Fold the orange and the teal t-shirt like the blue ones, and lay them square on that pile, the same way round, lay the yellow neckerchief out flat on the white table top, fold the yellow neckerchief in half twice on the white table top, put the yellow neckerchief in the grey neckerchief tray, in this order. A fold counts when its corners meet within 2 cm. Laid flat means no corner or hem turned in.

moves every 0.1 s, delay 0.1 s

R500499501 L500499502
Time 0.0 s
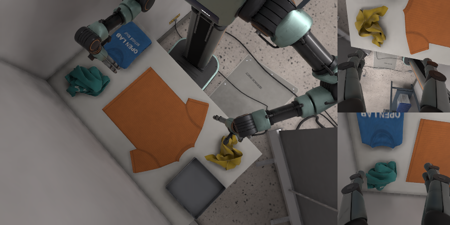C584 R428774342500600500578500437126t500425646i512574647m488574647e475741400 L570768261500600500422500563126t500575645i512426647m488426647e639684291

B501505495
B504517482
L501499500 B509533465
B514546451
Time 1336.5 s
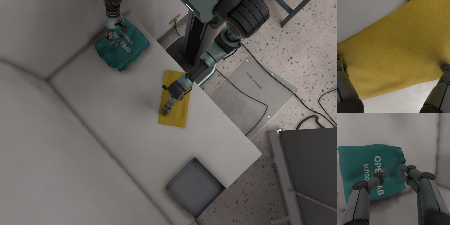C584 R440785370493589454431463438020t500481646i512518646m488518647e500745452 L512833305499600499562501579126t500602625i512395626m488397628e569749355

L504501500499510500500i500503502m500501500
L503501500499510500500
L503501501500509500500
L503501501500509500500
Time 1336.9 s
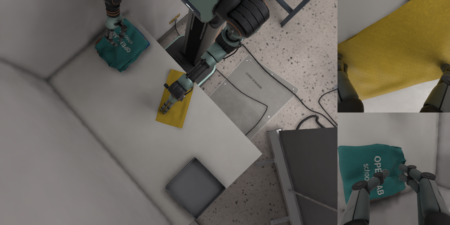C584 R440785370493589454431462438020t500481646i512518646m488518647e500745452 L513833305499600499572501570126t500602626i512398629m488399629e569749355

L504501501500510500500
L504501501500510500500
L504501500500510500500m500498498
L503501501500510500500
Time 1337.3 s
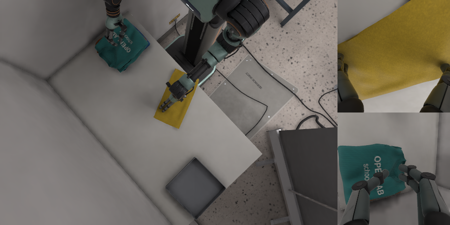C584 R440785370493589454431463438020t500481646i512518646m488518647e500745452 L514833305499600499580501560126t500602626i512398629m488399630e571748356

L503501501500510500500t500500501i500499499
L503501501500509500500m500497497
L503501501500509500500t500500501
L503501501500510500500t500499500
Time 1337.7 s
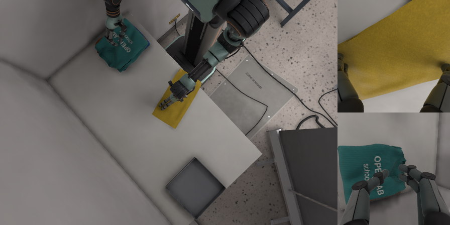C584 R440785370493589454431462438020t500481646i512518646m488518647e500745452 L515833305499600499587501549126t500603626i512398629m488399630e572748356

L503501501500510500500i500498499m500496497
L503501501500510500500m500496496
L503501500500510500500i500499499
L502501500500510500500i500501500m500499499
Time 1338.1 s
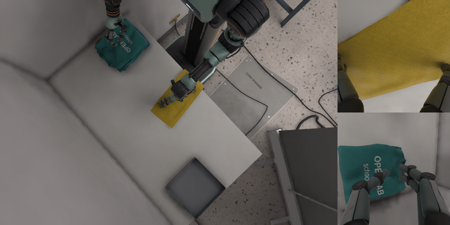C584 R440785370493589454431462438020t500481646i512518646m488518647e500745452 L516833305499600500593501537126t500602626i512396628m488398629e572748356

L503501500500509500500i500501501
L503501501500508500500
L502501501500506500500
L501501500i500502501
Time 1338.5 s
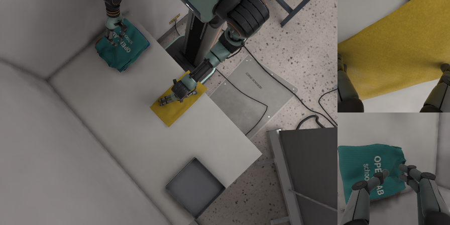C584 R440785370493589454431462438020t500481646i512518646m488518647e500745452 L517833305499600500597501526126t500602626i512396628m488397628e573748356

L501501500
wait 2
Lt500501500m500499500
Lm500501500
L501501500m500501501
L501498500
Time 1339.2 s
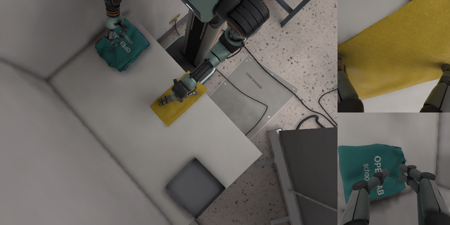C584 R440785370493589454431462438020t500481646i512518646m488518647e500745452 L517833305499600500597501525126t500603625i512398629m488396628e573748356

L502494500t500499501
L501487500
L501481500500499501500
L502474501502496505500i500498499
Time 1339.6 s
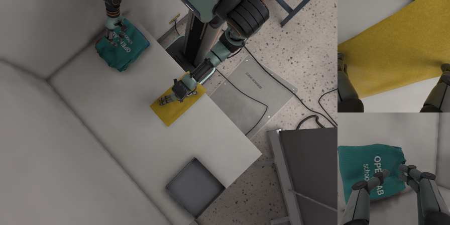C584 R440785370493589454431463438020t500481646i512518646m488518647e500745452 L517830305499600500597501524126t500602626i512400630m488398629e574748356

L504470500503493508500
L506468499504491509500
L507468499504492509500
L507468499504492508500
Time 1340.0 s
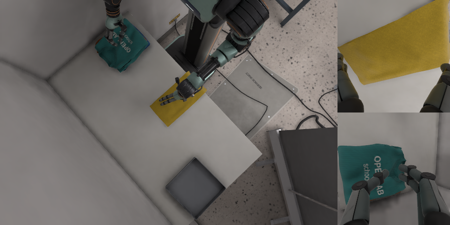C584 R440785370493589454431463438020t500481646i512518646m488518647e500745452 L518819305490599502594509533126t500602626i512397629m488398629e582746356

L507470500504493507500
L506474500503495506500
L504479500502497505500
L503487500501498503500
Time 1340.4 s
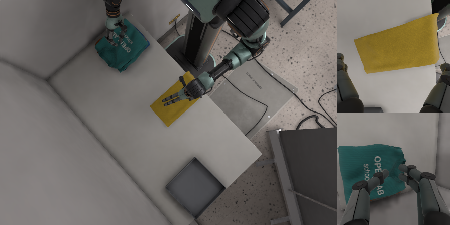C584 R440785370493589454431462438020t500481646i512518646m488518647e500745452 L521807305479598506589517542126t500602626i512397629m488398629e595742350

L502492500501498502500
hold
hold
L500499501
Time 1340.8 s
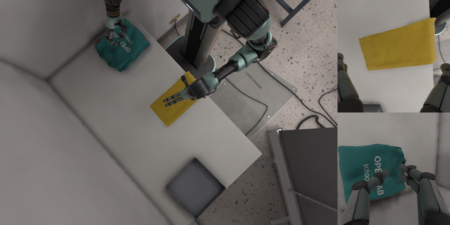C584 R440785370493589454431462438020t500481646i512518646m488518647e500745452 L521803305476597506587519545126t500602626i512397629m488398629e600740347

hold
Lt500499500i500501500
Lt500495504i500506504m500505504
Lt500486512i500515511m500515511
Lt500478517i500523515m500524516
Lt500477516i500523514m500524514
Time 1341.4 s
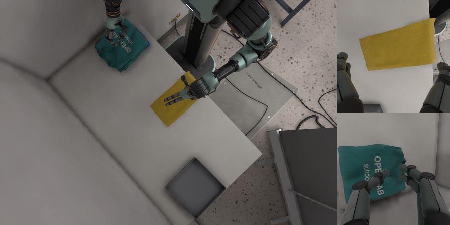C584 R440785370493589454431462438020t500481646i512518646m488518647e500745452 L521803305476597506587519545126t500595632i512406635m488405635e600740347

Lm500517509
hold
hold
hold
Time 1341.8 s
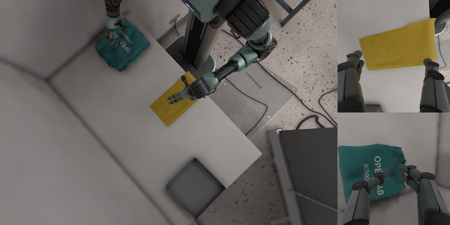C584 R440785370493589454431462438020t500481646i512518646m488518647e500745452 L521803305476597506587519545126t500575645i512425646m488425646e600740347

B500501500
B501509500
B501521500
B502536500
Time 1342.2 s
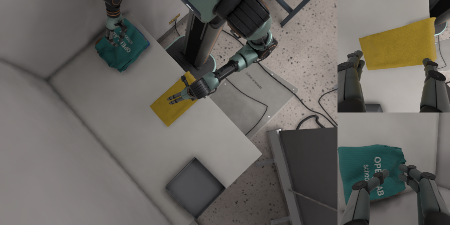C584 R441786369493588454431462438020t500481646i512518646m488518647e501745451 L522802304476597506587519545126t500575646i512425646m488426646e601740346

B503548500
B504557500
B504564500
B504566500
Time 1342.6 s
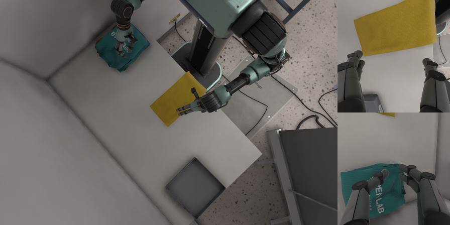C584 R454785353493589454431462438020t500481646i512518646m488518647e512745437 L535803288476597506587519545126t500575646i512425646m488426646e612740332

B504564500
B505563498
B504556500
B503547501
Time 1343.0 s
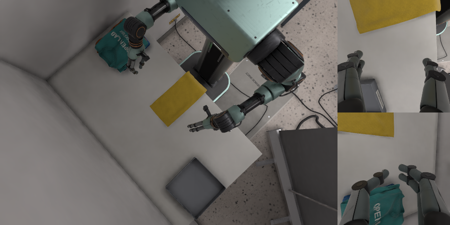C584 R468786333494589454431463438020t500481646i512518646m488518647e531744416 L549802268476597506588518545126t500575646i512425646m488426646e630739311

B501534501
B501519500
hold
hold
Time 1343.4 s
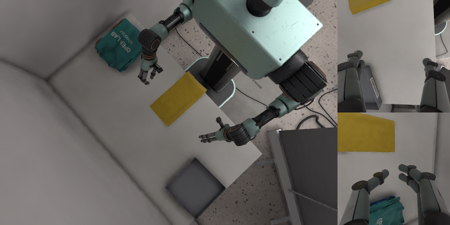C584 R479785321493589455431462438020t500481646i512518646m488518647e541744404 L560803257475597507587519545126t500575646i512425646m488426646e641739299

hold
hold
hold
hold
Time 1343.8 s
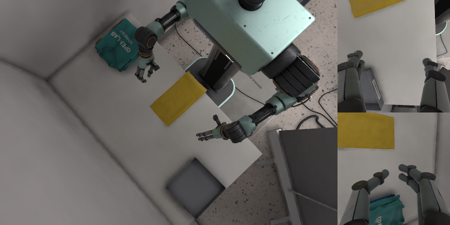C584 R476785324493589454431463438020t500481646i512518646m488518647e541744404 L558802259476597506587519545126t500575646i512425646m488426646e641739299

hold
hold
hold
hold
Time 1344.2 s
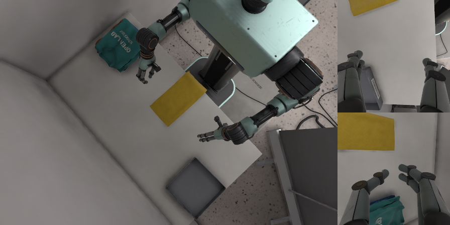C584 R477785323493589454431463438020t500481646i512518646m488518647e541744404 L559802258476597506587519545126t500575646i512425646m488426646e641739299

R503500499 L503501499
R504503498e486507504 L504505498e488510504
R503511498e486514504 L503512499e488518505
R502520499e486521504 L502520500e487526505
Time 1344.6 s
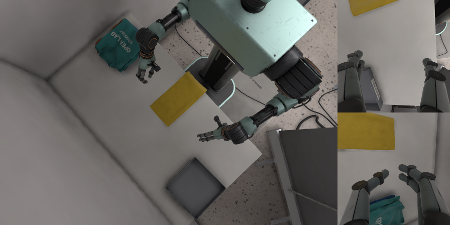C584 R477786323493589454431463438020t500481646i512518646m488518647e541744404 L559804258476597507587519545126t500575646i512425646m488426646e641739299

R502525500e486525504 L501524500e487529506
R502523500e487525504 L501523500e488529504
R503517499e486523503 L502518499e489526503
R503509499 L503510499
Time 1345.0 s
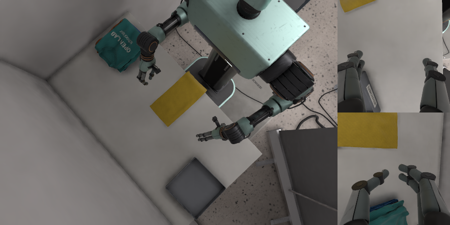C584 R477796323493589454431463438020t500481646i512518646m488518647e541753404 L558813258476597507587519545126t500575646i512425646m488426646e640748299

hold
hold
hold
hold
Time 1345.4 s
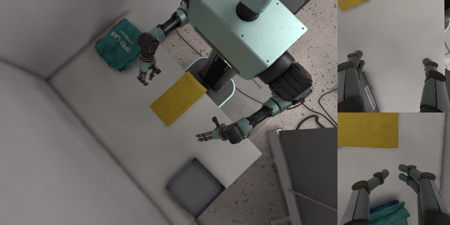C584 R477797323493589454431463438020t500481646i512518646m488518647e541756404 L559814258476597506587519545126t500575646i512425646m488426646e641750299

R504500500t500497500i500503500m500503500 L502500501500500501500t500497500i500504500m500504500
R506501501499500501500t500488500i500511500m500512500 L503499502500500502500t500489500i500513500m500512500
R509502502497499502500t500483500i500516500m500516500 L504498506499501504500t500489500m500512500
R512503504496498503500i500514500m500514500 L505496509498501506500t500490500i500512500m500511500
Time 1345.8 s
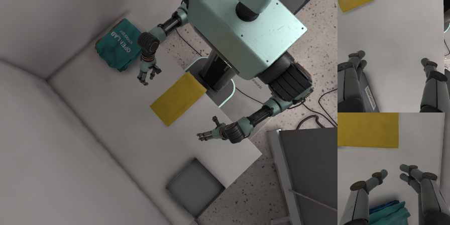C584 R478797324493588453432462438032t500475646i512523647m488524647e542755405 L559814259474596506587520545118t500568646i512434647m488433647e641750299

R516503507494498504500 L506495513498501508500t500493500i500512500m500511500
R519504509493497504500 L506495516498501510500t500494500i500512500m500512500
R521505510492497504500 L506495518498501511500t500494500i500512500m500512500
R521507509492497504500 L506497519498501511500t500494499i500512500m500512500
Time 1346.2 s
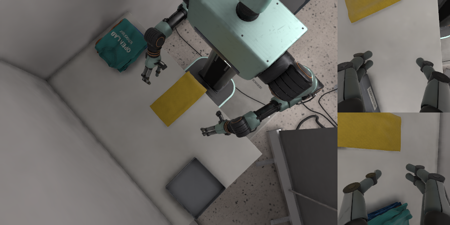C584 R483798327490584446436453439054t500464646i512535647m488535647e548750413 L560811265463593504585532543094t500559646i512448647m488447647e649744303

R522508509492497505500 L505498519497501511500t500493499i500512500m500512500
R522508509492497505500 L505499520498501511500t500492500i500512500m500512500
R522508509492497504500 L505499519498501511500t500491500i500505500m500505500
R522508510493497504500 L505499520498502511500t500490500i500505500m500505500
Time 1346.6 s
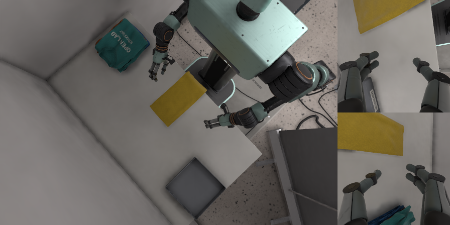C584 R491801331487576436442442443054t500464646i512535647m488535647e555741422 L560810273450586502580545540073t500551646i512461647m488460647e656736311

R522509510493497504500 L505500521498502510500t500490500i500503500m500504500
R523509509492497505500 L505501521498501510500t500491500
R523510509492497505500 L504501521498501511500t500499500i500504500m500504500
R523510510492497504500 L504501521498501511500t500489498i500511498m500511498
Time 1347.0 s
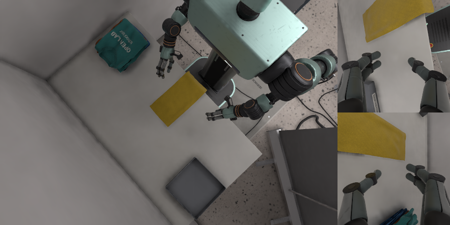C584 R500804335486568428448433447054t500464646i512535647m488535647e561732427 L561809282438578500573558537058t500540646i512464647m488464647e659729320

R524510510492497504500 L505502522498502511500t500497500i500502500m500502500
R525511511493497504500 L504503524497502511500t500486498i500508499m500508499
R527512512493497505500 L505506527497502510500t500502501i500495501m500495501
R528513513493497505500 L505508528498501510500
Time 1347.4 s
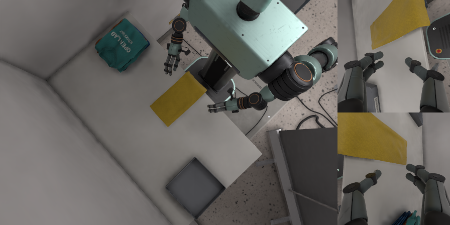C584 R509808339485559421454425452054t500464646i512535647m488535647e565726430 L562810291427568499564570533044t500531645i512471646m488471646e658723329

R528513513493497504500 L505510528498501510500t500506501
R529513513493497504500 L504511528498501510500
R529514513493497504500 L504513529498502509500
R528515513493497504500 L503515529498502509500i500499500m500499500
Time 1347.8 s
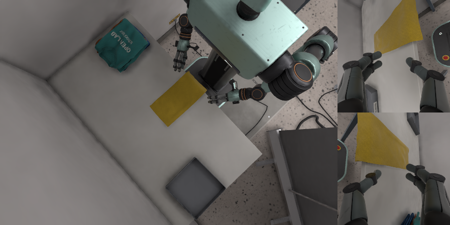C584 R520813345485551415460418458054t500464646i512535647m488535647e568723429 L563813303418558498554578531053t500536646i512466647m488466647e653721338

R527516511493497504500 L502517528498502510500
R526517509493498505500 L502518527498502510500
R522517506493497505500 L501518523497502510500
R519518503493497504500 L500518519497502511500
